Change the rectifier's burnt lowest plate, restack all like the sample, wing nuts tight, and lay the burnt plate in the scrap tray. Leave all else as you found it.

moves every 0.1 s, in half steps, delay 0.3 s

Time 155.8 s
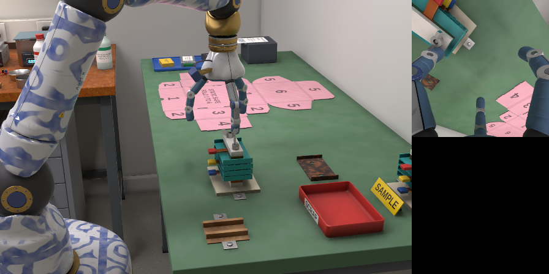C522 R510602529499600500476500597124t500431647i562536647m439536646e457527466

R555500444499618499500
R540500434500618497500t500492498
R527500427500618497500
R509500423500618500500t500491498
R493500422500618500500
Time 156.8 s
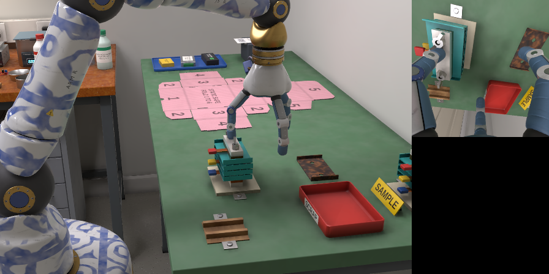C522 R528602500500600501596500471123t500433648i562536647m439536646e456526465

R430500487499608501500
R453500497499570501500t500484495
R479500505t500483495
R495500509499506501500t500482495
Rt500482495
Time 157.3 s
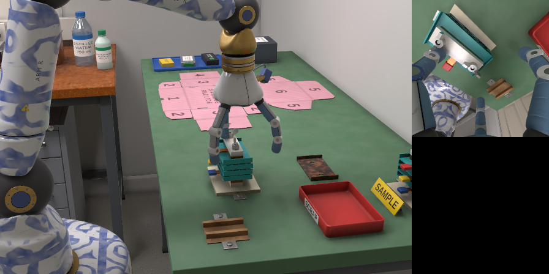C522 R513602490501600501529501404123t500433648i562536647m439536646e440520460

Rt500481495
Rt500479494i502501500m498501500
R499498504t500474492i505503500m494503500
R500490497t500473491
R500470500500498500500t500473491
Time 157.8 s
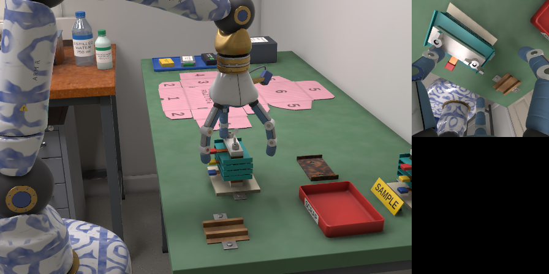C522 R512602490500600500523500403124t500432647i562536647m439536646e438520459

R502448507501494501500t500477491
R516430521503478500500t500480492
R535430527503460500500t500496498
R555462529501442501500t500513506
R565498536501430501500t500515507
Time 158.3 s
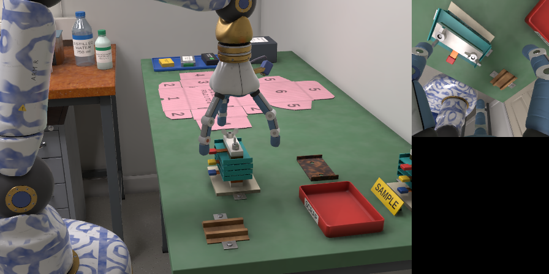C522 R512595490500600499526499404142t500410641i567539647m433539646e438520459

R571524542500424500500t500511504
R568532542501422499500
R566536540501424499500
R568536539501424499500
R568538539501426499500
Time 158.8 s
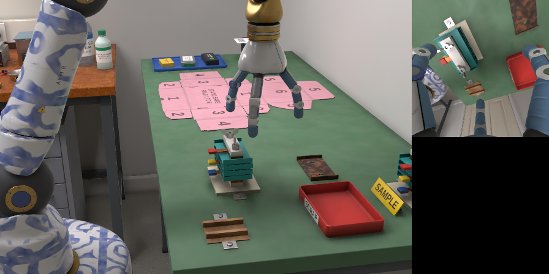C522 R527591499500600500574500433139t500422646i567539647m433539646e451524464

R565542539501428499500
R555560535501436499500
R545574528501448499500
R527574517501468499500e534532502
R513560507500486497500
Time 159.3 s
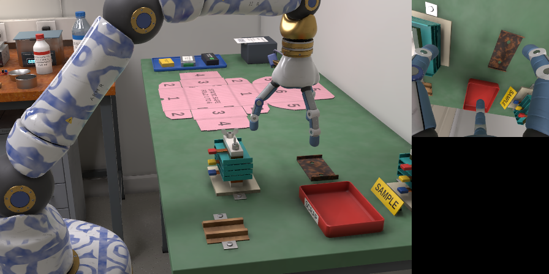C522 R544601509499600500600501493138t500423646i567539647m433539646e470536471

R503534500
hold
hold
R499498499
R499502499
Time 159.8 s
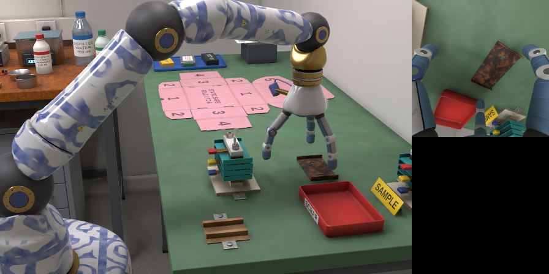C522 R550616512500600500599500514138t500423646i567539647m433539646e478544473

R499514501
R499528501
R499536501
R499534499
R500522500
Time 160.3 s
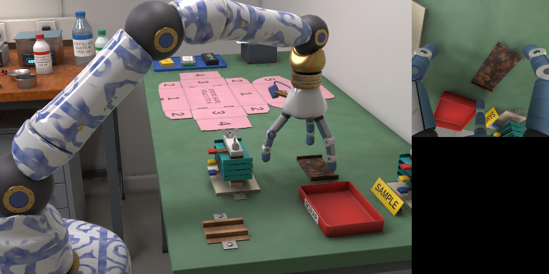C522 R549618512500600500599500513138t500423646i567539647m433539646e478544472

hold
hold
hold
hold
Ri496498500m504497500
Ri488493503m513493503
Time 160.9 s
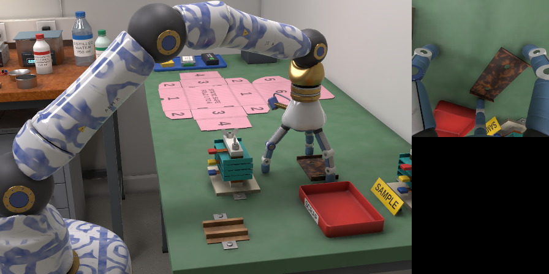C522 R549624512500600500599500513138t500423646i567539647m433539646e479545473

Ri488493503m513493503
Ri489493502m512493502
Ri488493501m511494501
Ri486493502m514493502
Ri487495502m513495502
Ri487497502m513497502
Rm513497501
